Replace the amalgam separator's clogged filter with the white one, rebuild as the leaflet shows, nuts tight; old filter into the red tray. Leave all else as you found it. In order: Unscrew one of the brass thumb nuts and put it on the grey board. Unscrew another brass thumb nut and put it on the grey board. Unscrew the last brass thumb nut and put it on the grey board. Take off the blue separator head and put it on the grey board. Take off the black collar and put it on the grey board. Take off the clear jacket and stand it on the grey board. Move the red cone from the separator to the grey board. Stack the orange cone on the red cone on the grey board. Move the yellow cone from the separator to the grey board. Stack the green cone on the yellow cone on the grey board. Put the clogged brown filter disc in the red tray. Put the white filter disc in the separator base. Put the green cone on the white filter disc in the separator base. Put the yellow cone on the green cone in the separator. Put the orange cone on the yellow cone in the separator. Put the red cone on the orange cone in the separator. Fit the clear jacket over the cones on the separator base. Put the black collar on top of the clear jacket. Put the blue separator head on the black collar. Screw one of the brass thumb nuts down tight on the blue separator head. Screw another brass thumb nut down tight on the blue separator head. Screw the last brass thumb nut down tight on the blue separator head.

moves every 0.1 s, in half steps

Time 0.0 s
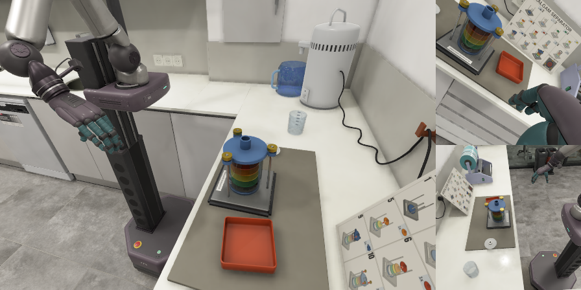C535 R419579370500600500595500467096t515488623i521606624m504606625r487607622l472604602e390470442

hold
R501498501
hold
Re503506505
R499498501e505512510
Re508516515
Re509518516
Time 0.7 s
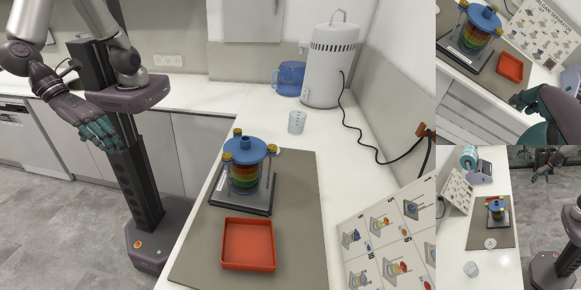C535 R419579370500600500594500467096t515488623i521606624m504606625r487607622l472604602e391471443

Re511522518
Re511526521
Re513530522
Re513532525
Re513536525
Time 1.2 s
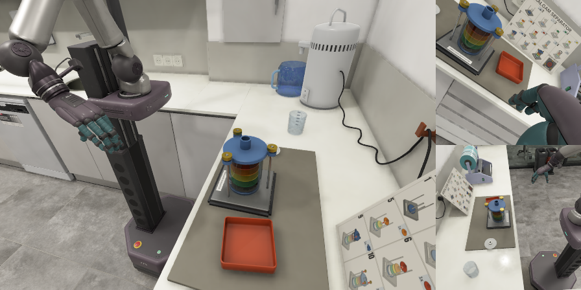C535 R419579370500600500594500467096t515488623i521606624m504606625r487607622l472604602e393477447

Re513538525
Re513540525
Re513542525
Re514544523
Re513544522
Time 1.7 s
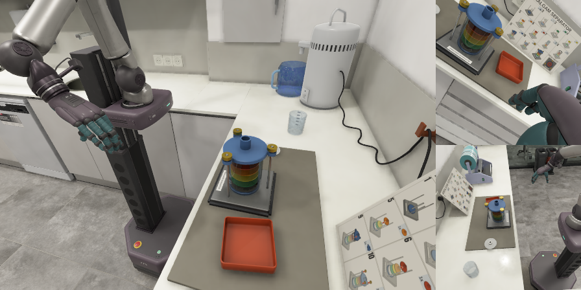C535 R419579370500600500595500467096t515488623i521606624m504606625r487607622l472604602e396486453

Re511544521
Re510544519
Re510546519
Re509548516
Re509548516
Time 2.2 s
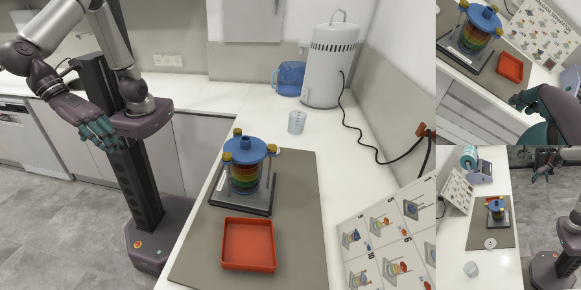C535 R419579370500600500595500467096t515488623i521606624m504606625r487607622l472604602e399496457

Re508548515
Re506548514
Re508548512
Re506546511
R501500501e506540508
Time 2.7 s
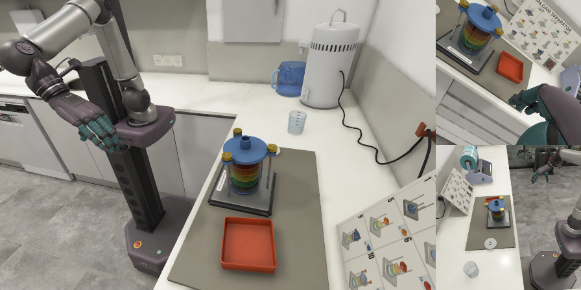C535 R419579370500600500595500467096t515488623i521606624m504606625r487607622l472604602e400507460

Re503534505
Re502526504
Re502522504
R499502501
hold
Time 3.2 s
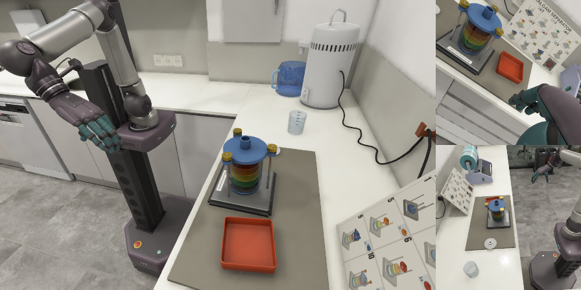C535 R419579370500600500595500467096t515488623i521606624m504606625r487607622l472604602e401513461

hold
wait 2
Ri501500500r500492501l500499501
Ri502500500m501500500r500462496l502480507
Rm502500500r502438471l505448498
Rm502500500r502448450l507438471
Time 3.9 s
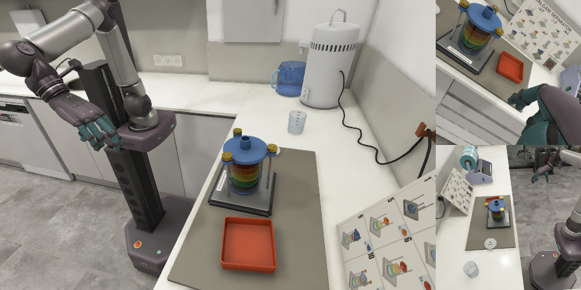C535 R419579370500600500595500467096t515488623i523605624m505606625r488552605l475564606e401513461

Ri501500500r503475452l505460452
hold
Rl500501483
Rl501500498
R501488501t500511501i500485501m500488500r500500499l500501498
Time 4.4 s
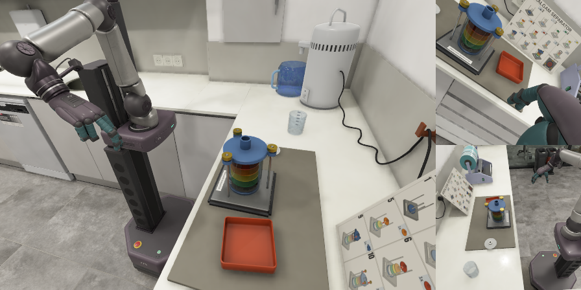C535 R419579370500600500595500467096t515488623i524605625m506606625r490540567l479538562e401513461

R504468501t500512501
R514440505500502500500t500514501i500488500m500488500e518502513
R530414508500504500500t500512500i500489500m500488500e524502518
R556404515500506500500t500512500i500488500m500488500
R585408522500510500500t500512500i500488500m500488500
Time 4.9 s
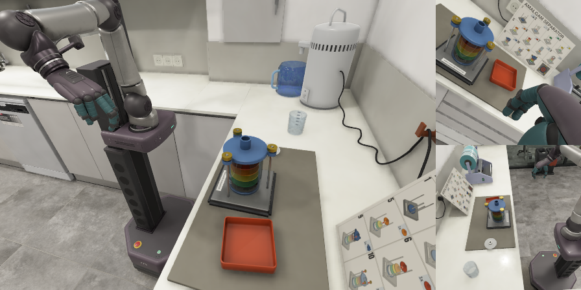C535 R426564371500600500594500465058t515510624i524581626m506584625r490540566l478540560e404513464

R606428528499512499500t500511500i500494500m500488500
R621448533499514499500t500509500i500495500m500495500
R628468534499514499500t500502500m500495500
R632482535500516497500t500503500i500497500
R635492535500516497500t500507499i500496499m500495499r500501499l501500499
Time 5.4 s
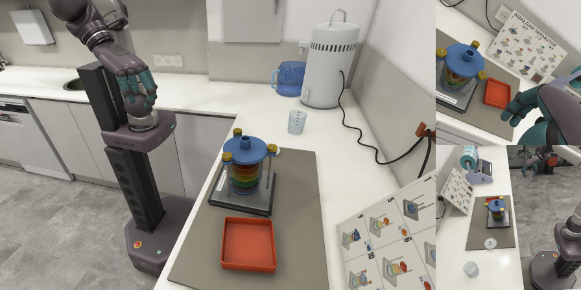C535 R453555378501600500589499455039t515519625i524573626m506574625r490540566l478540560e408512473

R635496535500516497500t500502500i500499500m500499500r500501500l501500500
R632498535499516499500
R632500535499516499500
R634500533499516499500
R635500535499514499500
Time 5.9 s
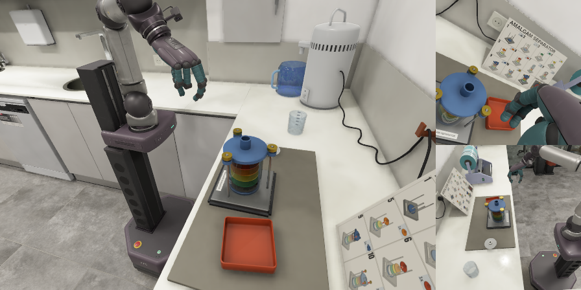C535 R483554386501600499583499444037t515521624i524573626m506573625r490541566l479540560e408512472

R631498533500514497500
R624498532500514497500
R605498526500514497500
R581500521499510499500
R549500514499506499500e512504468
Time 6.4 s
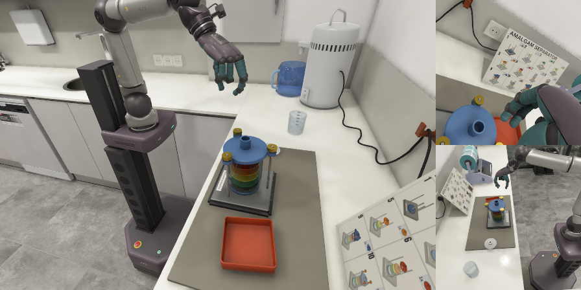C535 R507554391501600499578498437037t515521624i524573626m506573625r490541566l479540560e411513460

R523500507
hold
hold
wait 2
R496498502
R494496500
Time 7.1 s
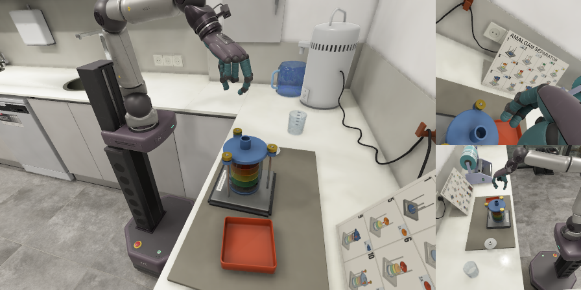C535 R509554392502600498577498437037t515521624i524573626m506573625r490541566l479540560e412514458

hold
R494498500
hold
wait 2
B500499500
B501490500
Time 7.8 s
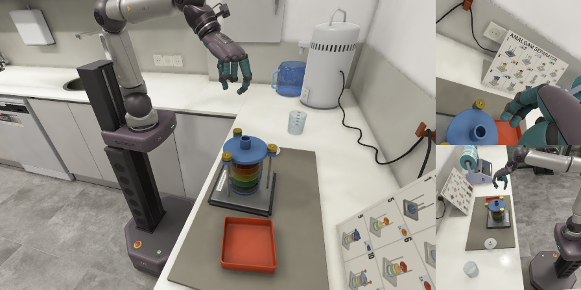C535 R508554392502600498577497437037t515521624i524573626m506573625r490541566l479540560e412513458

B504475500
B506460500
B508453500
B507454500
B505465500
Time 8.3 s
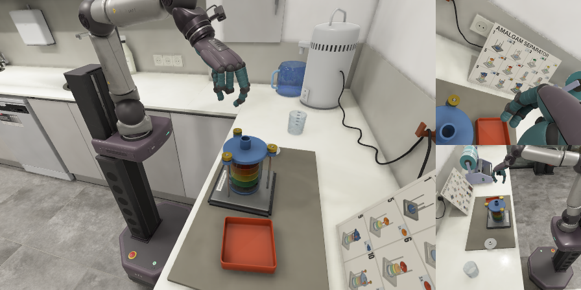C535 R505554375502600498577498436037t515521625i524573626m506573625r490541566l479540560e408513439

B502483500
hold
hold
hold
hold
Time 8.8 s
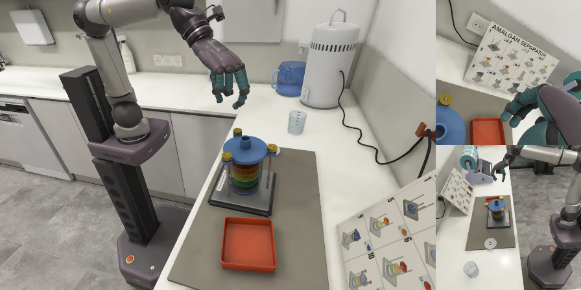C535 R504554370502600498577497437037t515521625i524573626m506573625r490541566l479540560e407513435

hold
hold
hold
hold
R497506500500506500500
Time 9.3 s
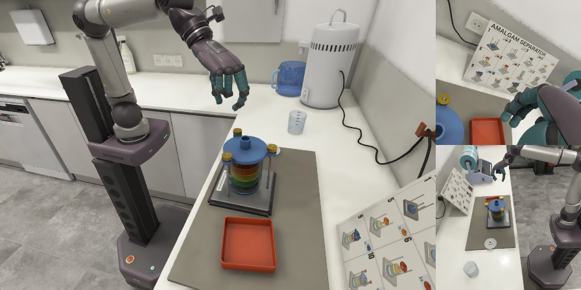C535 R504554369502600498577498437037t515521625i524573626m506573625r490541566l479540560e407513435

R496516502500514500500
R496528502500524500500
R496536504500532500500
R495544503500538500500
R495548503499540499500
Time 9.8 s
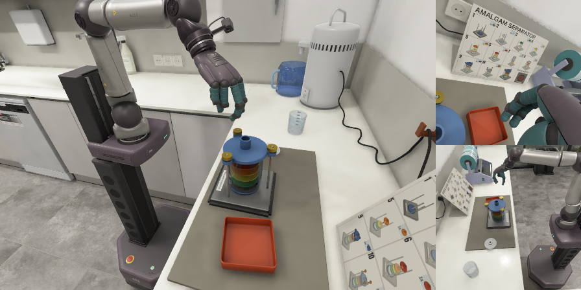C535 R504561369501600498564498424037t515521624i524573626m506573625r490541566l479540560e408513437

R493550505499542499500
R493550505500544500500
R493550505500544500500
R495550503500544500500
R495548503500540500500
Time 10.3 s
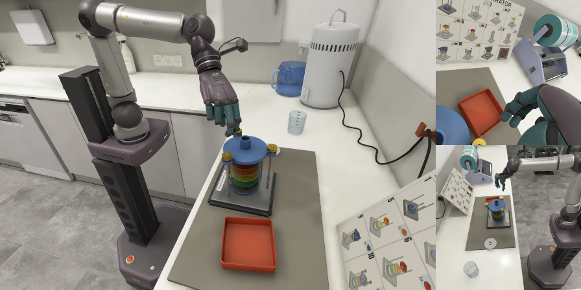C535 R503572370501600498536497407037t515521625i524573626m506573625r490541566l479540560e411513437

R496546502500536500500
R496542502500526500500
R496538502500516500500
R496526502500508500500
hold
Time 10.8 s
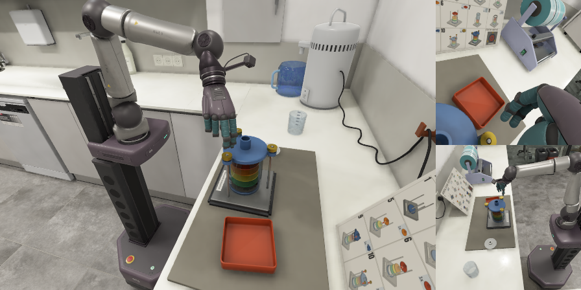C535 R502581370500600497518497402037t515521625i524573626m506573625r490541566l479540560e414514434

hold
hold
R499514499
R497532497
R498550496
R497556497
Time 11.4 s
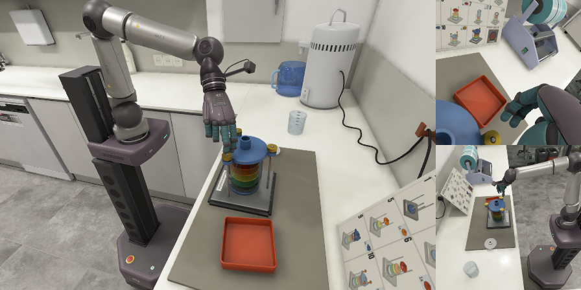C535 R502586370500600497518497402037t515521625i524573626m506573625r490541566l479540560e415515433

R497550497
R497536500
R497518500
hold
hold
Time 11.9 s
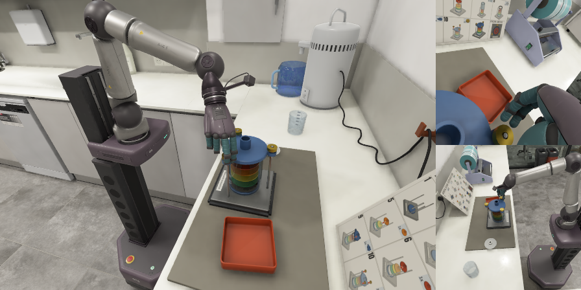C535 R502593370500600497518497402037t515521625i524573626m506573625r490541566l479540560e417515431

R497500500
hold
Rt500505500i500495500m500495500
hold
R499500499t500505500i500494500m500495500
Rt500505500i500494500m500495500
Rt500504500i500494500m500495500
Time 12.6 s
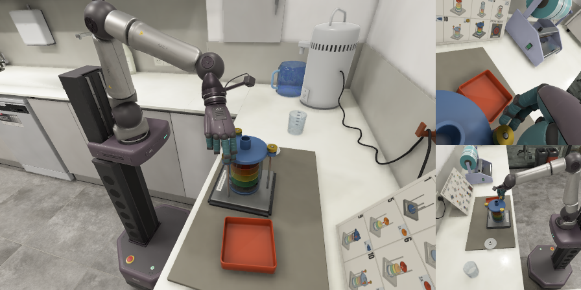C535 R502594370500600497518497402025t515526625i524566626m506567626r490541566l479540560e417515431

Rt500499500i500494500m500495500
Rt500502499i500498499m500499499
Rt501509498i499496499m500497499r500500499l500500499
R497500503500494500500t501517496i499494498m500495498r500500497l500500497
R496498502500466500500t502520494i499491497m500493497
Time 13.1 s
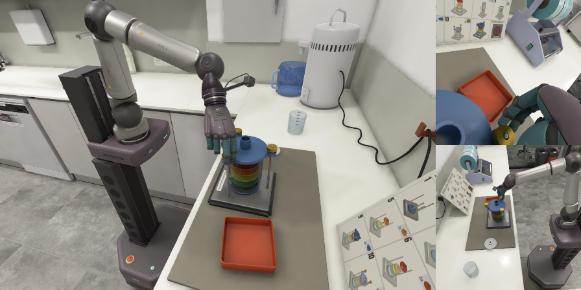C535 R503594370500600497520497402021t515528624i524564626m506565625r490541564l479540558e417515431

R497498500500434500500t501518495m500492497r500500497l500500497e459492509
R497498500500412500500i498490497m500491497r500500497
R497500500500406500500l501501498
R497500500500408500500r500500497l501501498
R496498499500416497500
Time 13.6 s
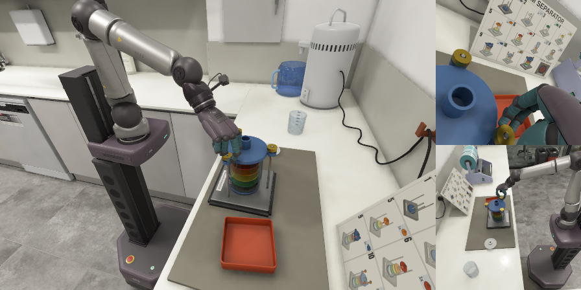C535 R503594370501600498575498434021t515528624i524564626m506564625r491540560l479541554e409514431

R496498499500426497500r500500497l500500498e458516442
R496498499500448497500
R497498500501472499500r499501498l500500498
hold
hold
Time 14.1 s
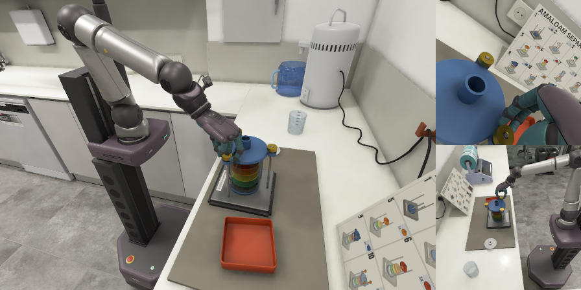C535 R502594370502600499591497458021t516528624i524564626m506564625r490541557l479541552e403517423

Rt501518495r500501499l500501499
Rt501516496i499491498m500493497
R497498500500498500500t500507499i499496499m500497499
Rt500499500i500501500m500501500r500499501l500499501
R504498498t500497500i500503500m500502500
R510500495t500496500i500504500m500504500
R513500482t500492500i500509500m500509500r500500502l501499502
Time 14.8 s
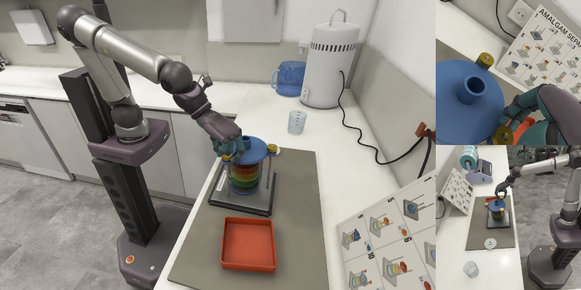C535 R503594369502600499591497459026t516525625i524566626m506566626r490541558l478541552e403517421

R509500465t499493499m500507499r500500504l501499504
R517498456i500504500m500504500r500499504l500499503
R529500461m500501500r500498503
R543498485t499503499r500499503l500500502
R547498510t500504500
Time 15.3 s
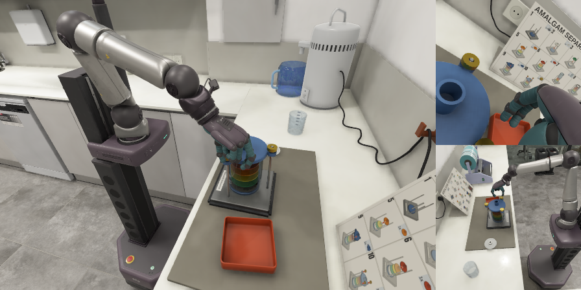C535 R508594362502600499591498459044t513514624i524573626m506574625r490539563l478539556e407520414

R536498535t502505500
R516498551t504505501r500501502l500500502
R489498554t508503501
R464500546500502500500t508497501
R449502521t506492502l501500501
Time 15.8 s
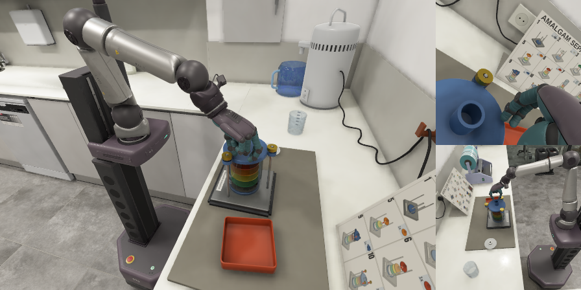C535 R512593370503600499591497459031t517527623i524573626m506574625r490540566l478539559e408518418

R446502495t501490501
R460500470t498491501
R482500454t496494500
R506500454t495497500
R527500460t494501500
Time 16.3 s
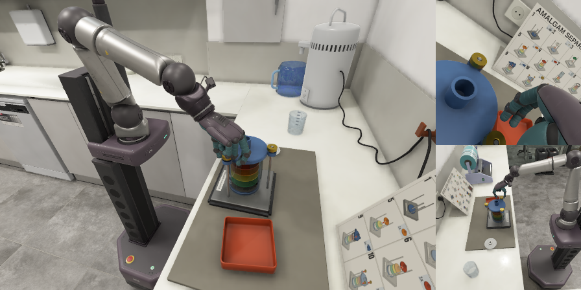C535 R505594365502600499591497458046t518512625i524573626m506574625r490540566l479539559e405518418

R542498483t495505500
R549498508t498507500
R536498535t501508500
R517498553t504507500
R489500554t508504500e486484533
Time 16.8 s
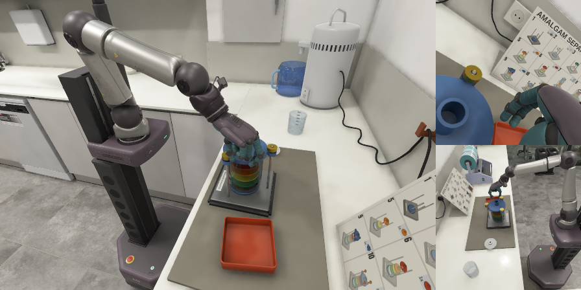C535 R513593365502600499591497458034t509524624i524573626m506574625r490540566l479539559e410520415

R464500546t508497501
R449500521t506492501
R446500495t502490501
R460502470t499490501
R479500454t496492501
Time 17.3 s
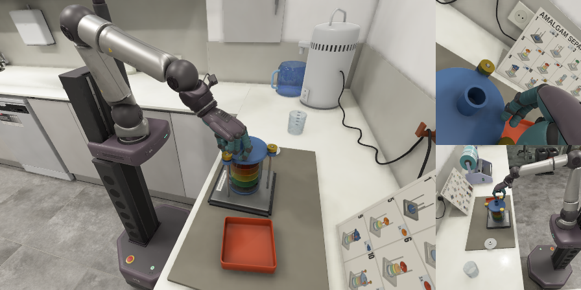C535 R506593369502600499591497458039t521519624i524573626m506574625r490540566l479539559e405517421

R504502453t494496500
R526500459t494501500
R542500483t495504499
R547498507t497507499
R536498535t500508499
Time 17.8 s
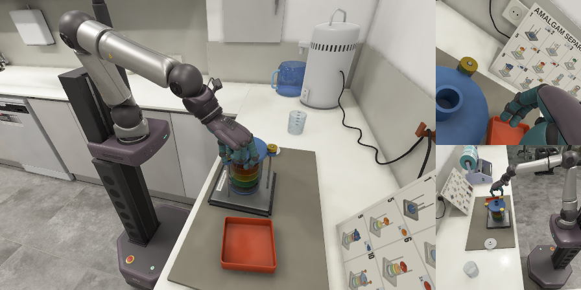C535 R510593362502600499591498458045t510514624i524573626m506574625r490540566l479539559e408520414

R517498553t504507500
R491498556t508504501
R466500547t509498502
R449502521t508492502
R446502495t503489502
